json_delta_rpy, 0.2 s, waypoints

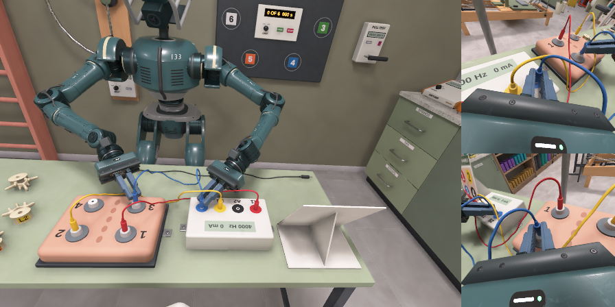R 649 11 98, 70 60 -39, 65 -76 1, 12. L 650 205 85, 67 -64 -38, -69 -72 0, 12. Base. Camera 1153 215 564, -84 9 -53, 5 100 9

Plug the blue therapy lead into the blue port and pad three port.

{"right": {"position": {"x": -1.3, "y": -1.2, "z": -17.7}, "rotation": {"roll": -1.0, "pitch": 1.8, "yaw": 0.0}, "grip": 0.00}, "left": {"position": {"x": -1.9, "y": 0.8, "z": -16.2}, "rotation": {"roll": 0.7, "pitch": 1.9, "yaw": 0.1}, "grip": 0.00}, "base": {"forward": -0.1, "left": 0.0, "turn_left": 0.0}}
